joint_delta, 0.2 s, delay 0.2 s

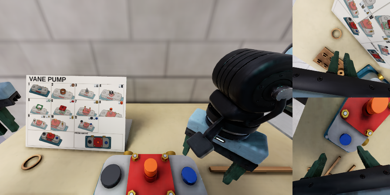R joints 153 40 -93 127 -63 89 128, 371 -139 149, 0 0 -100, 67 74 0, 80. L joints 149 70 -89 109 107 -110 -108, 441 386 185, 1 0 -100, 50 -87 0, 14. Torso joints 303. Base. Camera 236 0 407, 86 0 -51, 0 -100 0

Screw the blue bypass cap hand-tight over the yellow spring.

R523557570462559604448500 L500500500499500500500500
